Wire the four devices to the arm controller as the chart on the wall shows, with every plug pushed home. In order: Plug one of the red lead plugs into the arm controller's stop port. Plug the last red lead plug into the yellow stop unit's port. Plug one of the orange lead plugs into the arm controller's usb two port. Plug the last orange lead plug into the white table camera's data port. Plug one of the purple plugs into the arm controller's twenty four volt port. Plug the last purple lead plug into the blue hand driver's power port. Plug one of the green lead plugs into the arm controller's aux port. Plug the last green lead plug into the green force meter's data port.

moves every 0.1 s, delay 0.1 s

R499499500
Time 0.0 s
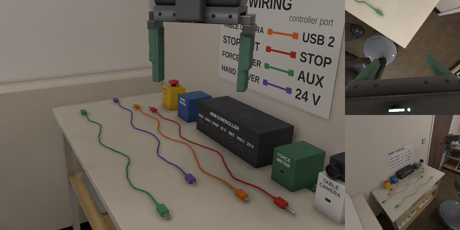C520 R510534368500600500591500459110e424442361

B505499500
B517496500
B533493500
B545491500
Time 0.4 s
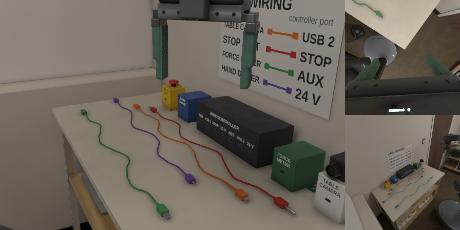C520 R514533373500600501591500459110e428442367

R501501504 B550490500
B547491500
B538492500
B524495500
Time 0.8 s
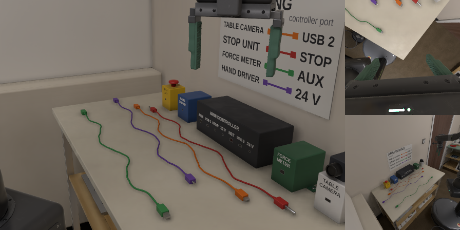C520 R527534391500600500591500459110e440442384

hold
hold
hold
hold
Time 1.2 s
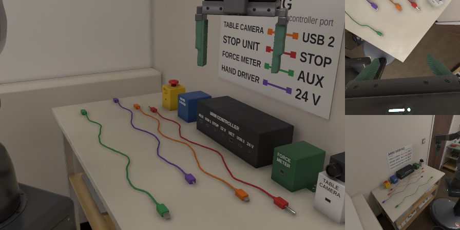C520 R527533392500600500591500459110e441442386

hold
hold
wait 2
R499499501
R501499504499502498500
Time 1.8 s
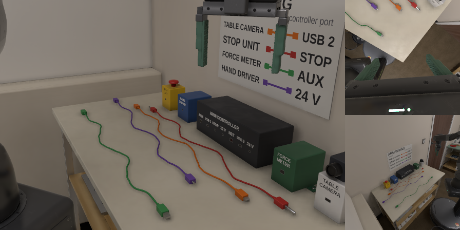C520 R528533392500600500591500459110e441442386

R504499508498504496500
R506499513498507494500
R509499518498509491500
R511497524499511489500
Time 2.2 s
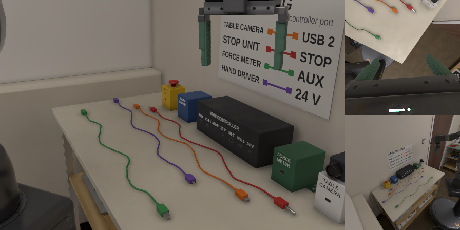C520 R530533397507600497587493452110e440442387

R512495530500512487500
R512493536502513485500
R511491542505513483500
R510489547508512483500
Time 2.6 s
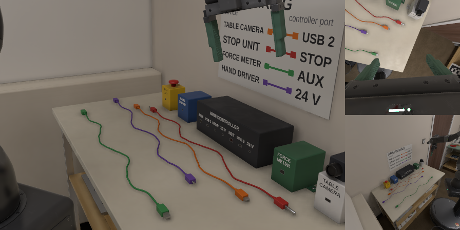C520 R535532409523597495576478438110e438442390

R507487552511511483500
R502486555513510484500
R497485557515508486500
R493485557517506488500
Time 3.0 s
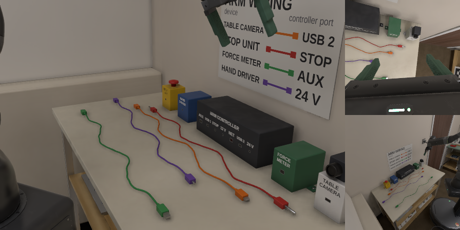C520 R539525435549587504555473421110e433441393

R490485555518505490500
R487486550518503493500
R485488544516501495500
R485489536514500496500
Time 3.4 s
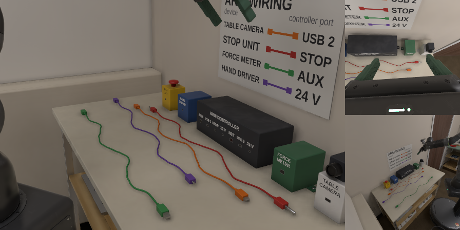C520 R534520458561576521546488412110e430441394

R487491528511500498500
R490494518507500499500
R495497509504500500500
R498499502
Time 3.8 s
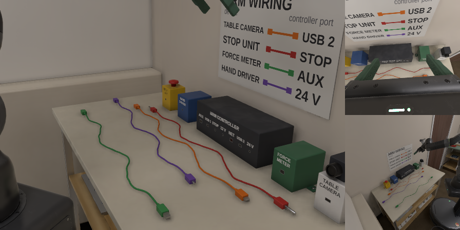C520 R529516469563571531545499411110e429441394

hold
hold
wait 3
R498499499
hold
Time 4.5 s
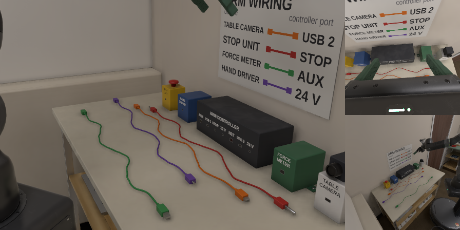C520 R529516469563571532545500411110e428441394

hold
hold
R500500500
R500503500e500503500
R499506499e500507500
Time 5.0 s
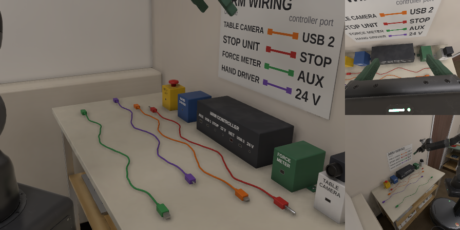C520 R529516470563571532545500411110e428441394

R499510499e499511499
R499514499e500515499
R499518500e500519500
R499521500e500520500
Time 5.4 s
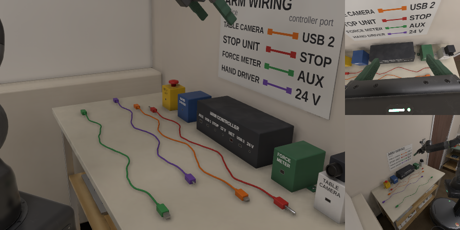C520 R529523469563571532545500411110e428448394

R500524500e501521501
R500524499e501521501
R499522499e500521500
R499520500e500520500
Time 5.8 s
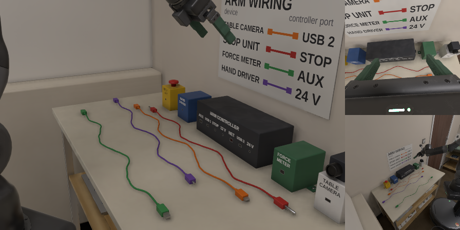C520 R529534469563571532545500411110e429457395

R499519500e500520500
R499519500e500520500
R499519499e500520499
R500519499e500520500
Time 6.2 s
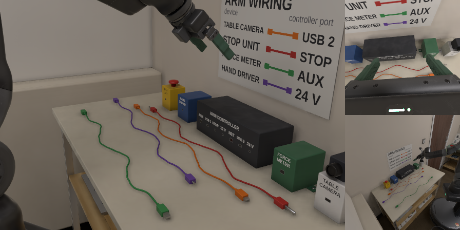C520 R529542469563571532545500411110e429464395

R500519500e500520500
R499520500e500520500
R499519500e500520500
R499518499e499520499
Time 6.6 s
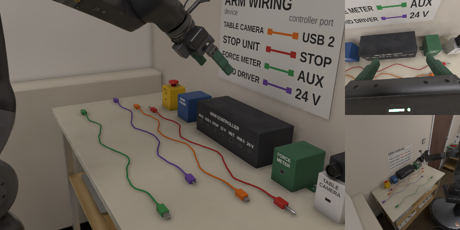C520 R529552469563571532545500411110e429475395

R499520499e500520500
R499520500e500520500
R500520500e500520500
R500519500e500520500
